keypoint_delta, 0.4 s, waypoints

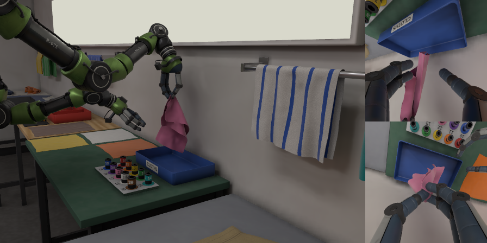R -42 179 1315, 0 100 0, -82 0 57, 0, tips 0 -3 145, 12 8 147, -12 6 147. L -170 307 1362, 78 63 -5, 7 0 100, 45, tips 0 32 145, 12 -31 146, -12 -31 147. Base. Camera 487, 0 21 98, 100 0 0

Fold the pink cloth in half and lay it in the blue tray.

R501500499498500498500500500t500525484i500479489m500480490 L497510484506486517514486508t500500500i500500500m500500500 B500500500
